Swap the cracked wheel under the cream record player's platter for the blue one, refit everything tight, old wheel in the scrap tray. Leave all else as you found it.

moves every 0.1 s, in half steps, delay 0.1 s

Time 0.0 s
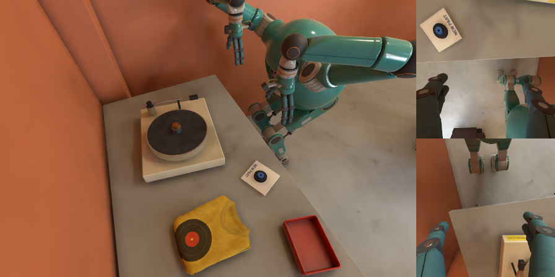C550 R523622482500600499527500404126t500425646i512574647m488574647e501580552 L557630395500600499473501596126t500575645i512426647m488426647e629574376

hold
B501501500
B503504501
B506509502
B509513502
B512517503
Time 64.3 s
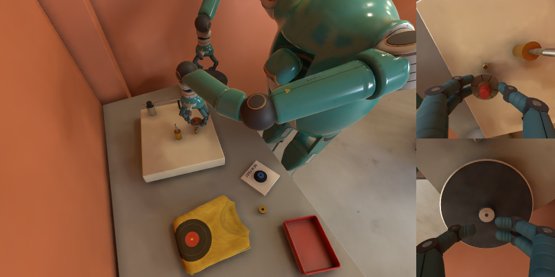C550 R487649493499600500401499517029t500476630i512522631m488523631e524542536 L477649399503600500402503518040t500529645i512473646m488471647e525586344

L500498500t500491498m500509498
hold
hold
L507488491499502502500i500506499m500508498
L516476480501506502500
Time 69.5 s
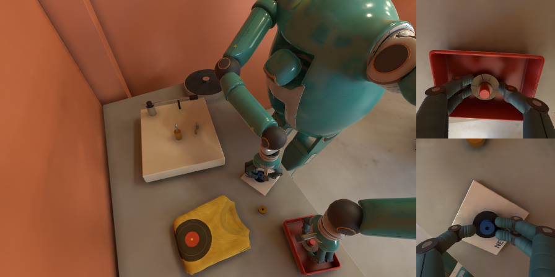C550 R540673345500600500402500518029t500476630i512522631m488523631e511600412 L567671286500600498485502599040t500528645i512472647m488471647e617559275

R500506500
Ri500499500m500499500
Rt500503498i500497499m500497499
Rt500505497i500495498m500494498
R498502499t500505498i500496499m500495499 L500504500502500501500
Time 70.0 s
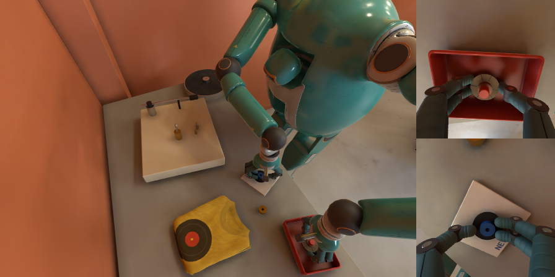C550 R540673345500600500402500518026t500478628i512521629m488521629e511600412 L567671286500600498485502599040t500528645i512472647m488471647e616559275

Rt500503500i500497500 L500500500504500501500t500494499i500505499m500506499
R500498500t500502501i500498501 L500498500t500498500i500502500m500502500
Ri500498500m500498500 Lt500501500i500499500m500499500
R500498500i500498500m500498500 Lt500502500i500497500m500498500
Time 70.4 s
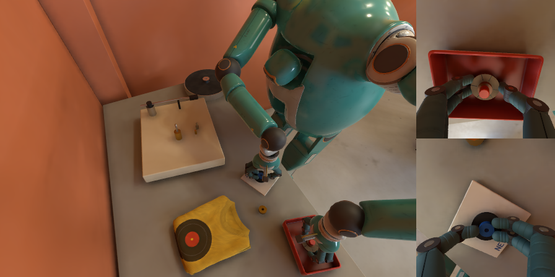C550 R540673345500600500402500518018t500482628i512517629m488517629e510600413 L567671286500600500485500599041t500530646i512472647m488470647e617558275

Ri500499501m500499501 Lt500503500i500496500m500496500
Lt500504500i500495500m500495500
Rm500499501 Lt500504500i500495500
Rt500501500i500499500m500498500 Lt500504500m500498500
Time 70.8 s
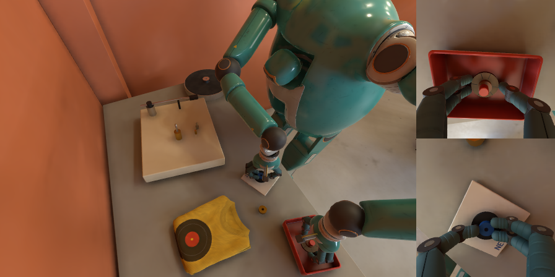C550 R540673345500600500402500518017t500482628i512516630m488517630e510600413 L567671286500600500485500599049t500533646i512468647m488466647e617558275

hold
hold
Ri500499500 L500498500
L500486500
L501474498
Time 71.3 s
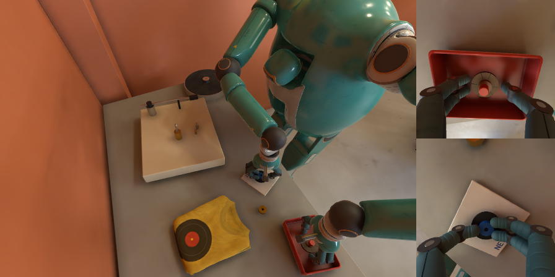C550 R540673345500600500402500518017t500482628i512515630m488516630e510600413 L567670286500600500485500599053t500536646i512465647m488465647e617558275

Ri500499500m500498500 L501480498
Rt500502500m500497499 L499494502502500499500
Ri500498500 L500500500
Rt500503500 L500500500500500500500t500496500i500504500m500504500
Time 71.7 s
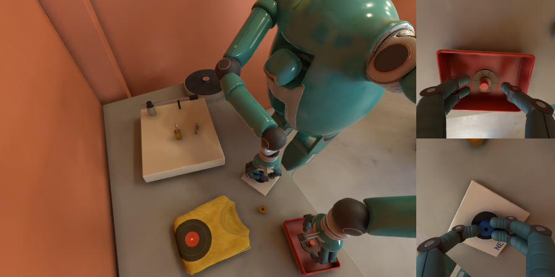C550 R540673345500600500402500518016t500482628i512515630m488516630e510600413 L567667286500600500485500599054t500536646i512465647m488465647e618555276

Rt500503499m500496498 L500500500t500495500i500505500m500505500
Ri500498499 Lt500495500i500505500m500505500
Lt500495500i500505500m500505500
Rt500503499 Lt500495500i500505500m500505500
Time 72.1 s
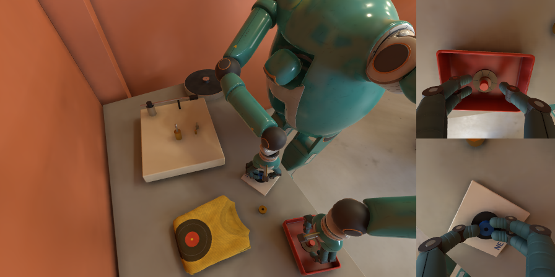C550 R540673345500600500402500518015t500483629i512515630m488516630e510600413 L567667286500600500485500599046t500532646i512469647m488469647e618555276

Lt500498500i500502500m500501500
Rm500495498 Lt500495499i500504499m500504499
Lt500498500i500502500m500502500
Lt500495499i500504499m500504499
Lt500499500i500501500m500501500
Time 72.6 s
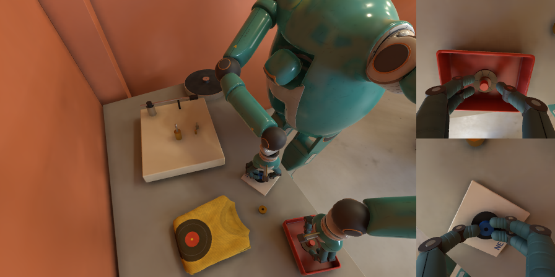C550 R540673345500600500402500518015t500483629i512515630m488516630e510600413 L567667286500600500485500599034t500526645i512475646m488474646e618555276

Lt500501500
hold
Lt500501500
R500500500t500504498 Lt500496500i500504500m500503500
R500486500 L501502502m500504500
R500470500 L503502505t500496500i500504500m500504500
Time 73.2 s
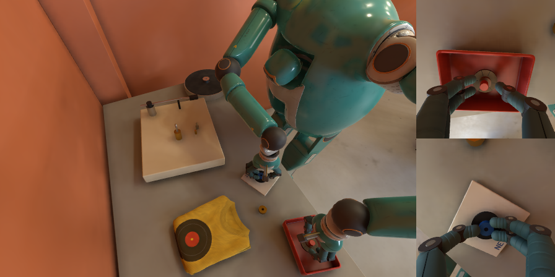C550 R540672345500600500402500518015t500483629i512515630m488516630e510600413 L567667286500600500485500599029t500523645i512478646m488477646e618555276

R498456499t500503499 L501502502t500496500i500504500m500504500
R498444501i500498500 Lt500496500i500504500m500504500
R489422509e470460504 Lt500496500i500504500m500504500
R476406518e459450514 Lt500496500i500504500m500504500
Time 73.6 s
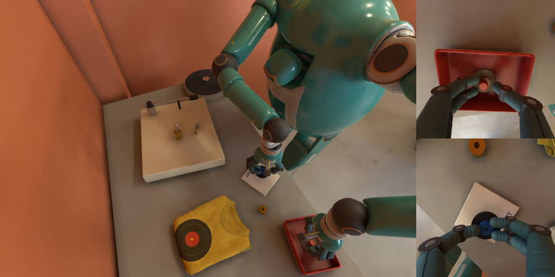C550 R539659346499600500402500518015t500483629i512514631m488516630e506594413 L567667287500600500485500599020t500519645i512482646m488481646e618555276

R455410535e447454533 Lt500496500i500504500m500504500
R438428553 Lt500496500i500504500m500504500
R424458566 Lt500496500i500504500m500504500
R416482572 Lt500496500i500504500m500504500
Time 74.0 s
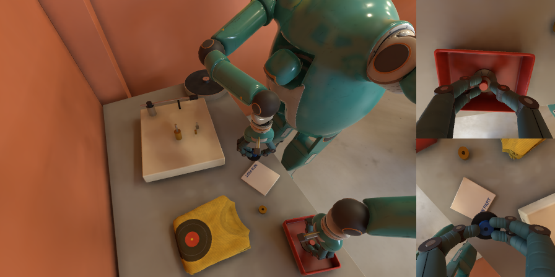C550 R527644357499600499402499517015t500483629i512514631m488516630e493586424 L567667287500600500485500599011t500514645i512486646m488486646e618555276

R411496575502500499500 Lt500496500i500504500m500504500
R411500575 Lt500501500i500505500m500505500
R413502575 Lt500499500i500501500m500501500
R413500575e470484593 Lt500496498i500502499m500502499
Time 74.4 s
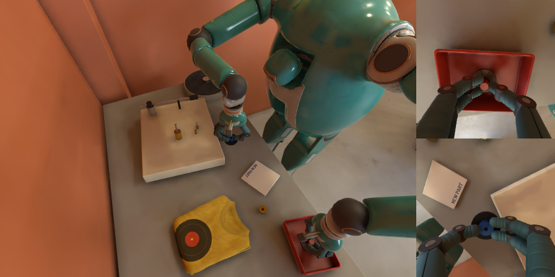C550 R507643373500600500402500518015t500483629i512514631m488516630e484585444 L567667287500600500485500599008t500514646i512489647m488488647e618555276

R411500575e475480591 Lt500491497i500502498m500503498
R411500575e484482589 Lt500492497i500503498
R413504575e491486587 Li500504498m500505498
R416504572 Lt500495498
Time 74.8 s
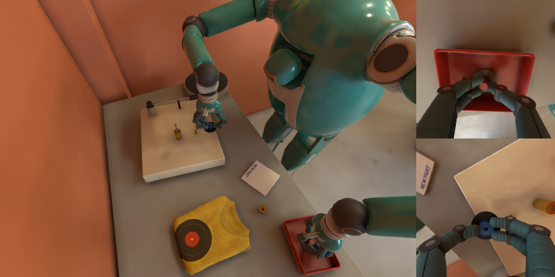C550 R488643389500600500402500517015t500483629i512514631m488516630e480582464 L567667287500600500485500599006t500511645i512489646m488487646e618555276

R434512559 Lm500506498
R454516539
R476512518
hold
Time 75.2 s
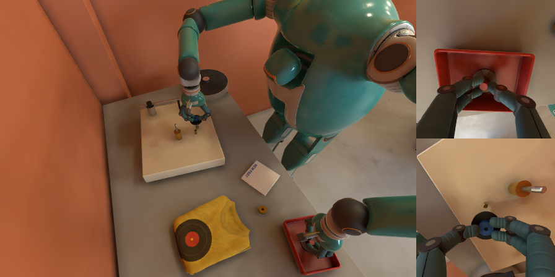C550 R477646399500600500402500517015t500483629i512514631m488516630e480581473 L567667287500600500485500599006t500511645i512489646m488488646e618555276

R500500500
hold
R502502501
R505512504
R507522506
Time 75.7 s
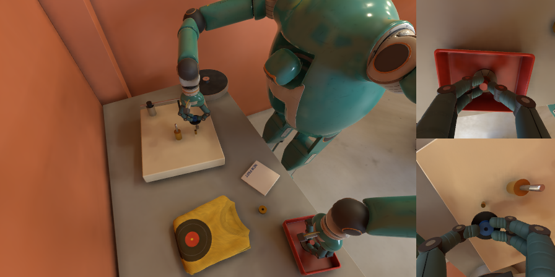C550 R477647399500600500402500517015t500483629i512514631m488516630e480582474 L567667287500600500485500599006t500511645i512489646m488488646e618555276

R505520504
R502514501
R500514500
R500512500
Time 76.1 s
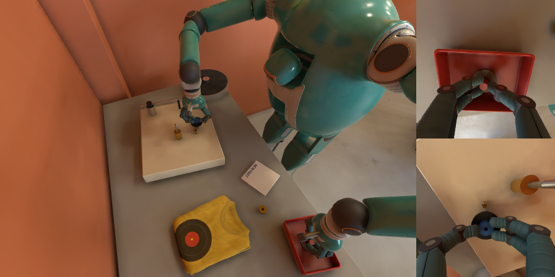C550 R478650399500600500402500518015t500483629i512514631m488516630e481583474 L567667287500600500485500599006t500511645i512489646m488488646e618555276

R500506500
R500502500
hold
hold
R500510500
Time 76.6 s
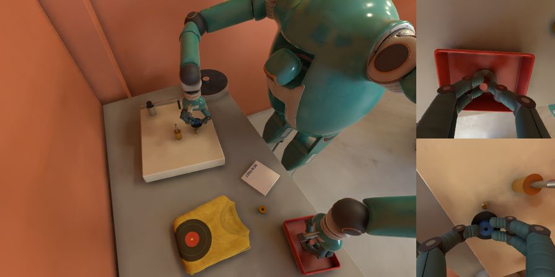C550 R478651399500600500402500518015t500483629i512514631m488516630e481584474 L567667287500600500485500599006t500511645i512489646m488488646e618555276

R500518500 L500496500
R500518500 L499478502
R500512500t500502499i500499500m500496498 L496456505500498500500
Rt500501499i500499500m500499499 L476446529500490500500
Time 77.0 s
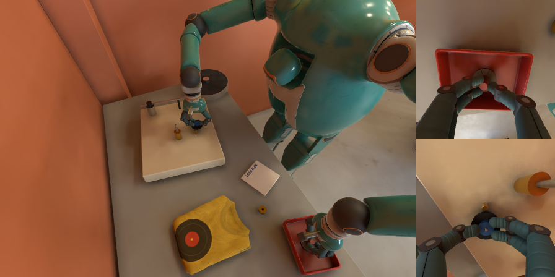C550 R478655399500600500402500518015t500483629i512514631m488516630e482586474 L567664287500600500485500599006t500511645i512489646m488488646e619552276

Rt500499500i500501500m500501500 L453448558500482500500
Rt500498500i500502500m500502500 L436460580501476498500
Rt500496500i500504500m500504500 L427470590501472498500e435546486
Rt500494500i500508500m500506500 L422476595500470500500e418552488
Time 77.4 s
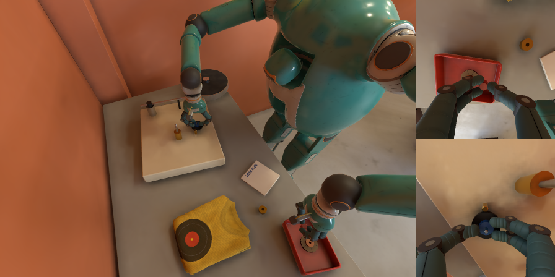C550 R478655399500600500402500518017t500482629i512515631m488517630e482586474 L559655298500600500473500596006t500511645i512489646m488488646e615554275

L421476597500470500500
L423478597500470500500
L423480597502468501500
L424478595502468501500
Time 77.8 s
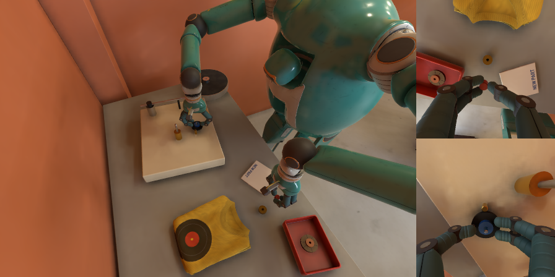C550 R478655399500600500402500518029t500476629i512522631m488522630e482586474 L540649321500600500450500587006t500511645i512489646m488488646e590570275

R500496500 L424476595500470500500
R500478500 L424478595500470500500e379536545
R499454502 L424480595500470500500
R499430510e490458514 L424482593500470500500
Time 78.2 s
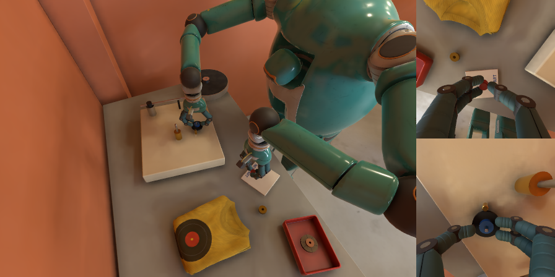C550 R478653399500600500402500517030t500476629i512523631m488523630e481585474 L525645339500600500434500575006t500511645i512489646m488488646e571577281

R501416525t500497500i500504499m500504500e493448527 L426484594500470500500
R505420557t500490502i500510501m500510502e500450558 L429490592500470500500
R510438590i500510501e513456589 L429496590502472501500
R511464609e526464607 L430500588502474501500
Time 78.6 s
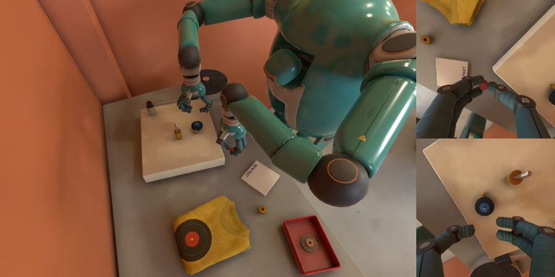C550 R479635408499600500402499517040t500471630i512528631m488528631e481573487 L507641362501600500417500556006t500511645i512489646m488488646e544583301

R513484620e539466615 L430500587499472502500
R514496622 L430502587499472502500
R514498622 L430502587499474502500
R512498622 L431500585499474502500
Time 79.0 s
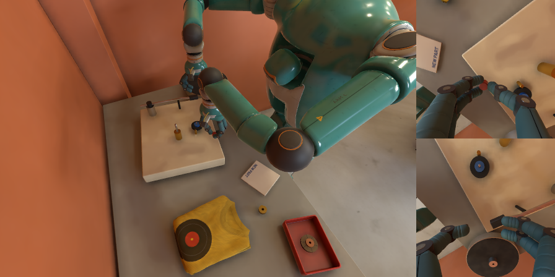C550 R482632434499600500402499517050t500466631i512533632m488532632e492565512 L491642381501600500407500537006t500511645i512489646m488488646e531584321

R512500622 L434500581500474500500
R514502622501500498500 L443500569500478500500
R512504622 L456500552501484502500
R512508622 L476500527501490502500
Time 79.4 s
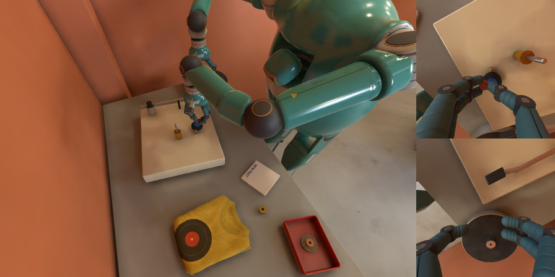C550 R484632457500600500402500517050t500466631i512533632m488532632e506556527 L479642396501600500403501522006t500511645i512489646m488488646e525583337

R513516620
R513534611 L501500498
R512548601
R506556568 L500502500
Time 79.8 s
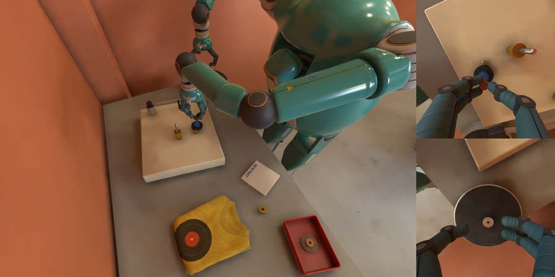C550 R487638486500600500402500517050t500466631i512533632m488532632e526539536 L477642400500600501402500518006t500511645i512489646m488488646e524582342

R504552532
R502532509
R499510502
hold
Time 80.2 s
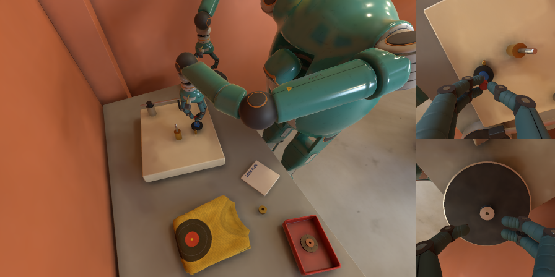C550 R487646492500600500402500517050t500466631i512533632m488532632e526541536 L476642400500600501402500518006t500511645i512489646m488488646e524582342

hold
Rm500501500
Rt500495505i500505505m500506505
Rt500485512i500518513m500518512
Rt500471515i500527515m500527514 Li500503499m500507497
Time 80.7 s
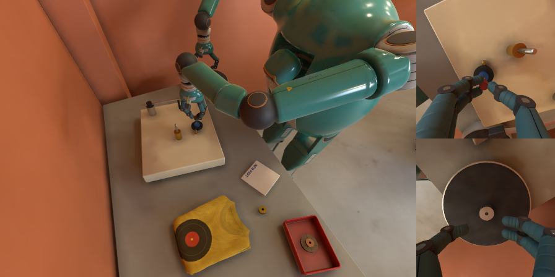C550 R487646492500600500402500518061t500461636i512539637m488539637e525541536 L477642400500600501402500518006t500511645i512489646m488488646e524582342

Rt500468510i500531510m500531510
Rt500474503
Rt500485499i500515500m500515500
Rt500493499
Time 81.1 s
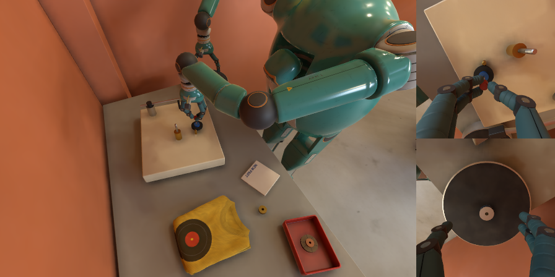C550 R487646492500600500402500518125t500428646i512570647m488570647e525541536 L477642400500600501402500518006t500512645i512489646m488488646e524582342

hold
hold
Rt500512500i500491500m500491500 L500514500
Rt500513500i500488500m500487500 L501528502
Rt500512500i500489500m500488500 L503530503
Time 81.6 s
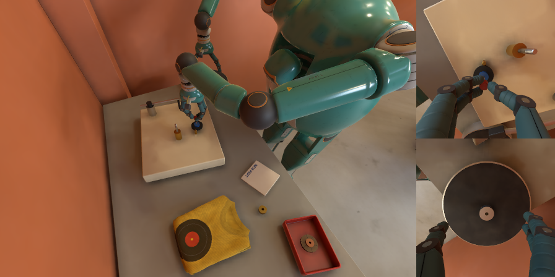C550 R487646492500600500402500518122t500431646i512569647m488569647e525541536 L477644400500600500402500518006t500512645i512489646m488488646e524584342

Rt500508499i500490499m500489499 L502520501
Rt500506500i500489500m500488500 L500514500
Rt500506500i500489500m500488500 L500512500
Rt500506500i500488500m500487500 L500508500
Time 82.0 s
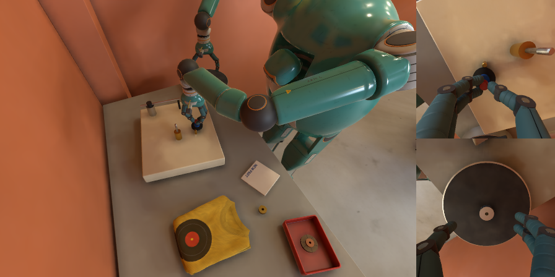C550 R487646492500600500402500518099t500441645i512557647m488556646e525541536 L477648400500600501402500518006t500512645i512489646m488488646e524585343

Rt500506500i500489500m500488500
Rt500507500i500489500m500488500
Rt500508500i500489500m500495500
Rt500509500i500495500m500495500
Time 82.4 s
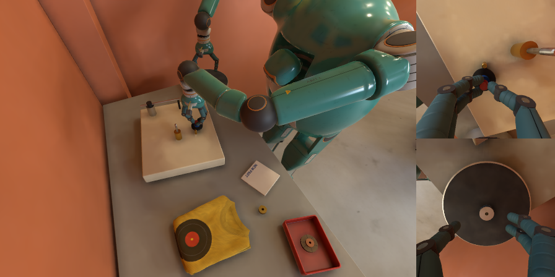C550 R487646492500600500402500518076t500449646i512543647m488540647e525541536 L477649400500600500402500518006t500512645i512489646m488488646e525586343

Rt500509500i500495500m500496500
Rt500509500i500497500 L500502500
Rt500499500m500498500 L500506500m500505498
Rt500502500i500495500m500495500 L500506500t500498499i500501500m500502499
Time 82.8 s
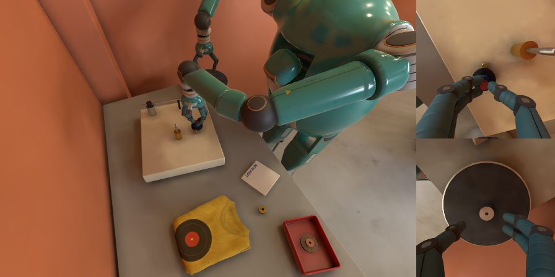C550 R487646492500600500402500518062t500458646i512538647m488537647e525541536 L477649400500600501402500518006t500512645i512489646m488488646e525586343

Rt500504500i500499500m500499500 Lt500501500i500499500m500499500
Ri500498500m500498500 Lt500502500i500498500m500498500
Rt500501500i500501500m500502500 Lt500503500i500497500m500497500
Rt500501500 Lt500503500i500496500m500497500
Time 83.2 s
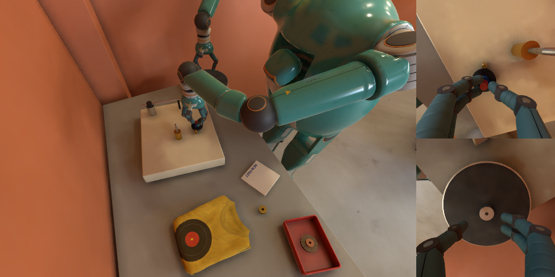C550 R487646492500600500402500518055t500462646i512535647m488534647e525541536 L477650400500600501402500518009t500513645i512487646m488486646e525586343

Rt500501500 Li500497500
Lt500502500m500499500
Lt500502500i500499500m500499500
L502490501i500499500
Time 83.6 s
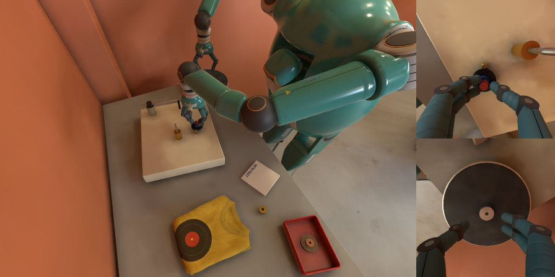C550 R487646492500600500402500518056t500463646i512535647m488536647e525541536 L477650400500600501402500518015t500517645i512484646m488484646e525586343

L504474499
L514474495t500501500
L529488492
L527498493
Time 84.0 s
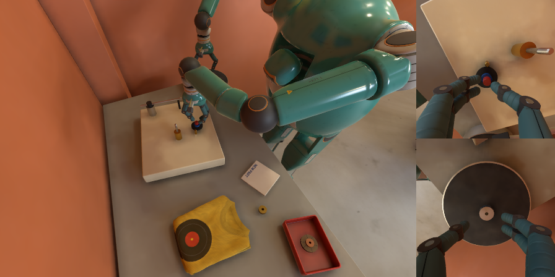C550 R487646492500600500402500518056t500463646i512535647m488536647e525541536 L480645399500600501402500518017t500518645i512484646m488483646e525585339

hold
hold
hold
R500518500 L500506500
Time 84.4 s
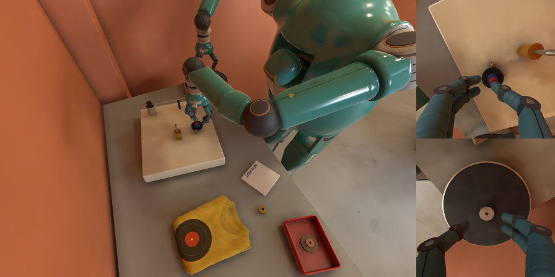C550 R487646492500600500402500518056t500463646i512535647m488536647e525541536 L482645399500600500402500518017t500518645i512484646m488483646e525585338

R500536500 L500512500
R500546500 L500514500
R500548500 L499512502
R499546502 L500516500t500501501
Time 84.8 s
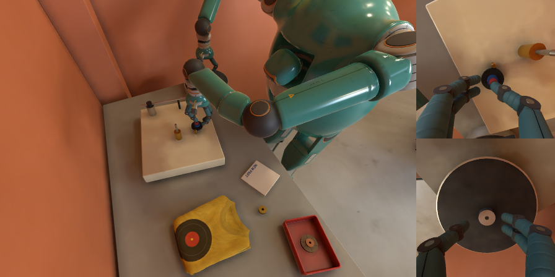C550 R487654492500600500402500518056t500463646i512535647m488536647e523545536 L481647399500600501402500518016t500517644i512484646m488483646e525586338

R499538502 L502520501
R498528499 L504524499t500503502
R500522500t500505500i500496500m500496500 L504526499
R500512500i500495500m500495500 L509526498t500505503
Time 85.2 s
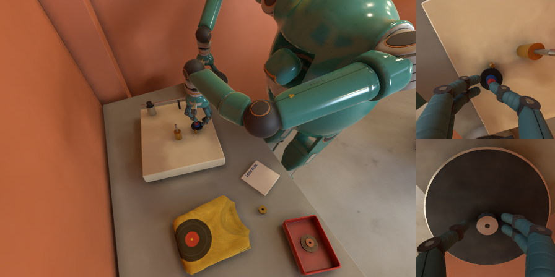C550 R487662493500600500402500518055t500463646i512535647m488536647e520552536 L481648399498600501402498518014t500514643i512484646m488483646e526586338

Rt500505500i500495500m500495500 L511524497t500506504
Rt500505500i500495500m500495500 L509524498t500507504
Rt500506500i500495500m500495500 L504526499t500507504
Rt500506500i500495500m500495500 L500526500t500507505
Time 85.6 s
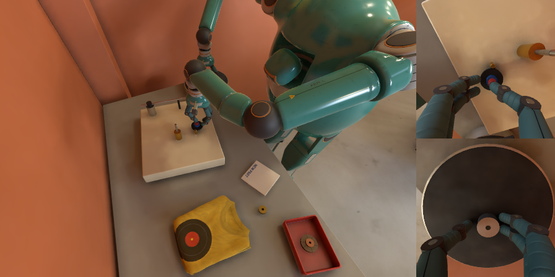C550 R488663492500600500402500518043t500470646i512530647m488530647e519553536 L481648399498600501402498518015t500515643i512484646m488483646e526586338

Rt500506500i500494500m500495500 L498522501t500508505
Rt500506500i500494500m500499500 L500512500t500510505
Rt500506500i500495500m500500499 L500500500t500512506
Rt500506500i500494500m500501500 L489494501t500513505
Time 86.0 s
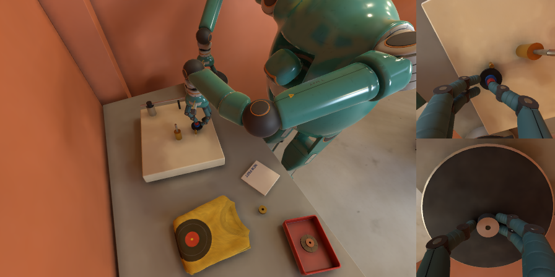C550 R487663492500600500402500518033t500476646i512525647m488528647e519553536 L481647399499600501402499518013t500514644i512484646m488483646e525586339

Rt500506500i500499500 L478492504
Rt500509497i500493498m500493499 L480500505t500501499
Rt500525488i500480493m500479494 L484510504t500494497
Rt500539475i500468485m500467487 L492518500t500493497
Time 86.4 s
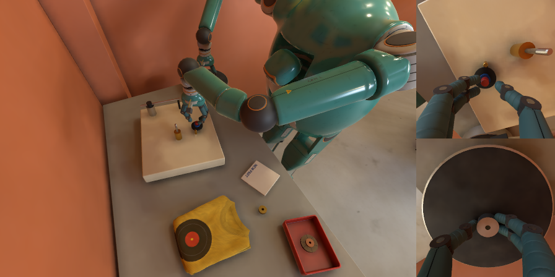C550 R487663492500600500402500518028t500480646i512522647m488527647e519552536 L477647400500600501402500518022t500523647i512484646m488483646e524585342

R498500501t500542471i500465483m500465485 L498520499
Rt500542471i500465483m500464484
L500506500
Rt500541472
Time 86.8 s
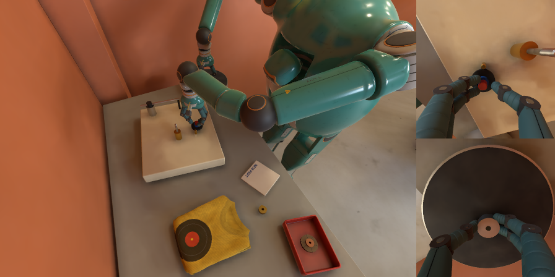C550 R487663492499600500402499517025t500482645i512521646m488526646e519553536 L476649400500600500402500518018t500519646i512484646m488483646e525586343

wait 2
Lm500500501
hold
L502504499
R502496499
hold
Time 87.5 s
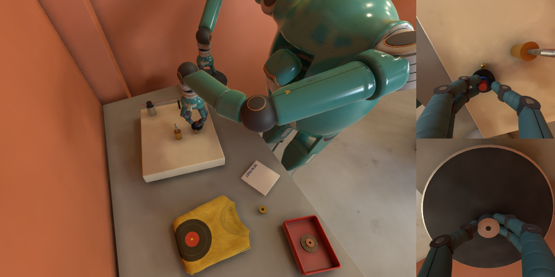C550 R487663492499600500402499518025t500482645i512521646m488526646e519553536 L476650399500600500402500518018t500519646i512484646m488483647e525586343

Lm500500499
L500500500
Lt500494500i500504501m500506500
Li500504500m500505500
Li500505500m500502500
Lt500494500i500506500m500499499
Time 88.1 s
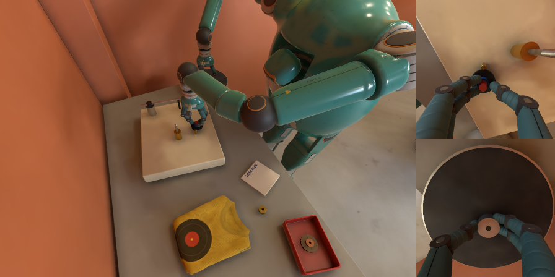C550 R487663492499600500402499518025t500482645i512521646m488526646e519553536 L476650399500600501402500518011t500514646i512486647m488484648e525586343

Lt500494500i500505500m500499499
Li500500499
Lt500498499i500502499m500504499
Li500503499m500505499
